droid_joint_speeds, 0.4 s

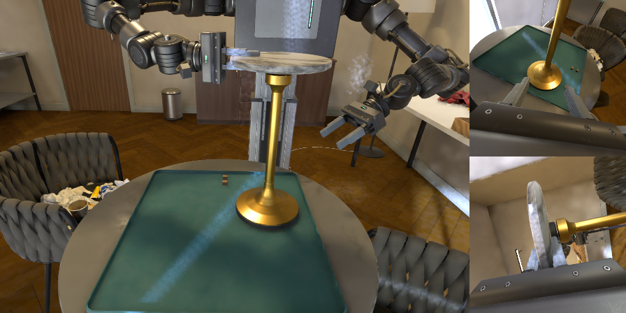R joints 85 54 -114 113 20 20 -14, 530 -112 1155, 23 97 1, 0 1 -100, 16. L joints 37 45 -50 114 -47 -8 -124, 488 111 955, 26 -79 -55, -95 -32 0, 70. Torso joints 809. Base. Camera 1194 -124 1250, -89 -4 -46, -5 100 2

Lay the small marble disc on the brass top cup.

[-0.06, -0.02, 0.00, -0.04, 0.02, 0.02, -0.04, 1.00, 0.00, 0.00, 0.00, 0.00, 0.00, 0.00, 0.00, 0.37, 0.000, 0.000, 0.000, 0.000]
